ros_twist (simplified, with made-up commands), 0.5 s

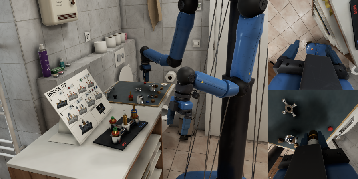R 145 -647 948, 0 -1 -100, -14 -99 1, 33. L 464 215 1032, 20 0 -98, 0 -100 0, 94. Base. Camera 1003 980 1564, -39 -85 -36, -90 44 -7

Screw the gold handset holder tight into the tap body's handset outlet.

right_twist: {linear: {x: 0.186, y: 0.108, z: 0.052}, angular: {x: 0.00, y: 0.00, z: 0.82}}
right_gripper: {position: 0.021}
left_twist: {linear: {x: 0.000, y: 0.000, z: 0.000}, angular: {x: 0.00, y: 0.00, z: 0.00}}
left_gripper: {position: 0.094}
cmd_vel: {linear: {x: 0.000, y: 0.000}, angular: {z: 0.000}}
